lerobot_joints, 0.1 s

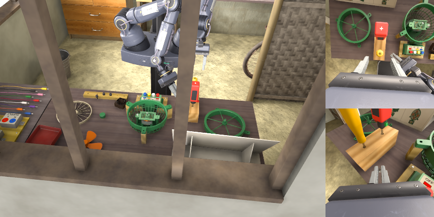R joints -75 83 -37 120 -14 -50 37, 383 142 57, 50 56 -66, 75 -67 0, 8. L joints -18 5 -14 124 -30 41 22, 389 232 255, 26 0 -97, -1 -100 0, 64. Torso joints 581. Base. Camera 1611 174 1085, -73 -7 -68, -10 99 1
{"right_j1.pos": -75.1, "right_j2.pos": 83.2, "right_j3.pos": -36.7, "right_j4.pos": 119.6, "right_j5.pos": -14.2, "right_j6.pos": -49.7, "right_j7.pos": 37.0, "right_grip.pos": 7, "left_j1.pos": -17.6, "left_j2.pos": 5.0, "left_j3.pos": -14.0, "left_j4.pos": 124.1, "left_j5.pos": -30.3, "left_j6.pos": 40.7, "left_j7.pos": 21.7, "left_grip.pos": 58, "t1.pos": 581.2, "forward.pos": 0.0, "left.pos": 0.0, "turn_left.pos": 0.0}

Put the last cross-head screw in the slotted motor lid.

{"right_j1.pos": -71.1, "right_j2.pos": 71.4, "right_j3.pos": -35.2, "right_j4.pos": 117.9, "right_j5.pos": -31.6, "right_j6.pos": -33.1, "right_j7.pos": 41.7, "right_grip.pos": 0, "left_j1.pos": -17.6, "left_j2.pos": 4.9, "left_j3.pos": -13.9, "left_j4.pos": 124.1, "left_j5.pos": -30.3, "left_j6.pos": 40.7, "left_j7.pos": 21.7, "left_grip.pos": 58, "t1.pos": 581.1, "forward.pos": 0.0, "left.pos": 0.0, "turn_left.pos": 0.0}
